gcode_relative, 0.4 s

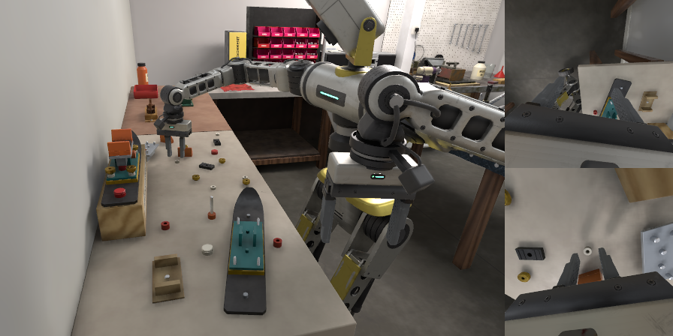R 418 -432 35, 0 1 -100, 84 -54 0, 36. L 334 391 217, 0 0 -100, 90 -43 0, 88. Base. Camera 663 697 514, -40 -81 -42, -91 42 3

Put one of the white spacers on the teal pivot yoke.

T1 G91 G1 X-0.7 Y0.8 Z-7.1 A-0.3 B-0.3 C0.0 S36.0
